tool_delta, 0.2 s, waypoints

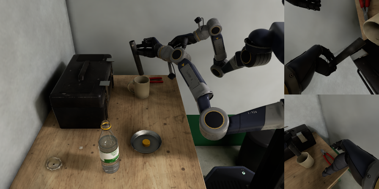R 166 479 1084, -56 71 -43, -61 0 79, 96, tips 15 -10 124, 21 103 125, 4 103 125, -12 104 121, -28 103 103. L -26 411 954, -98 9 18, -18 0 -98, 20, tips 15 -28 124, 23 -63 125, 6 -63 125, -10 -43 56, -22 -42 50. Camera 663, 0 57 82, 100 0 0

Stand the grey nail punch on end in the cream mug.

R500500500t500500500i500500500m500500500r500500500l500500500 L519500498500500500486t502470488i498515495m499515494r501501500l501501500
